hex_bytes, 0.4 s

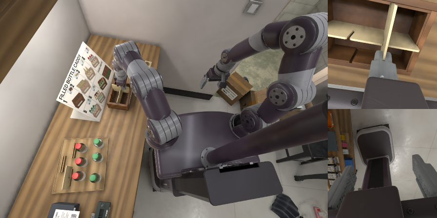R 341 685 478, 0 100 0, 99 0 13, 94. L -163 912 573, 0 100 0, 11 0 99, 2. Base. Camera 1019, 11 90 42, 99 -12 0

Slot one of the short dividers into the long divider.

8008008008008008000007FF7FE878800800800FFF800800800
